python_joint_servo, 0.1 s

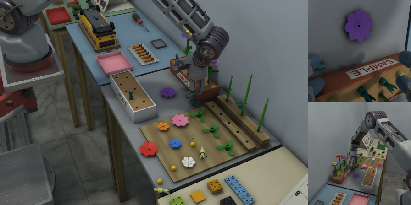R joints 43 55 77 23 71 -144, 781 -330 79, 0 51 -86, 1 86 51, 100, tips 18 -58 147, 18 58 147, -18 58 147, -18 -58 146. Torso joints 408. Base. Camera 282 -1105 734, 33 69 -64, 90 -43 0
arm.servo_j([0.742, 0.960, 1.346, 0.407, 1.241, -2.520])
arm.gripper.move(0.100)
arm.move_thumb(0.018, -0.058, 0.147)
arm.move_index(0.018, 0.058, 0.147)
arm.move_middle(-0.018, 0.058, 0.147)
arm.move_ring(-0.018, -0.058, 0.146)
torso.move(0.408)
base.move(0.000, 0.000, 0.000)

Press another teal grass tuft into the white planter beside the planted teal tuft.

arm.servo_j([0.742, 0.991, 1.339, 0.410, 1.218, -2.529])
